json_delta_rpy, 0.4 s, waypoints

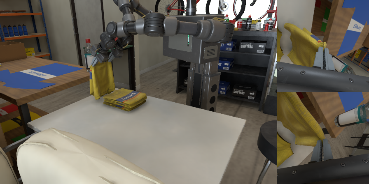R 493 -299 262, 27 -61 -74, 1 -77 64, 5. L 631 -240 263, 27 -61 -75, 29 -69 66, 4. Base. Camera 1035 978 560, -48 -80 -37, -85 52 -3

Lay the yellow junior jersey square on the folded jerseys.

{"right": {"position": {"x": -4.0, "y": 9.4, "z": -13.3}, "rotation": {"roll": -0.1, "pitch": 0.0, "yaw": 0.0}, "grip": 0.00}, "left": {"position": {"x": -3.6, "y": 9.3, "z": -13.4}, "rotation": {"roll": -0.1, "pitch": 0.0, "yaw": 0.0}, "grip": 0.00}, "base": {"forward": 0.0, "left": 0.0, "turn_left": -0.1}}
